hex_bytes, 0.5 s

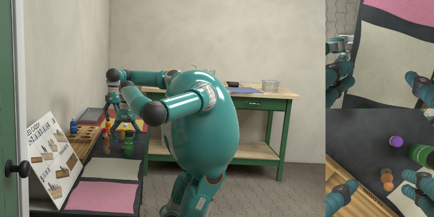R -240 488 1860, 1 100 0, 75 -1 -66, 59, tips 0 -39 146, 12 38 147, -12 38 147. L -141 501 1555, -1 100 0, -98 -1 -21, 69, tips 0 44 145, 12 -42 146, -12 -42 146. Base. Camera 1461, 1 22 98, 100 -5 0

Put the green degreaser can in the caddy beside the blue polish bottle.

87ECF58168457E872386280080080080080080080080080080080080080080080072B800800800800800800800800800800800800
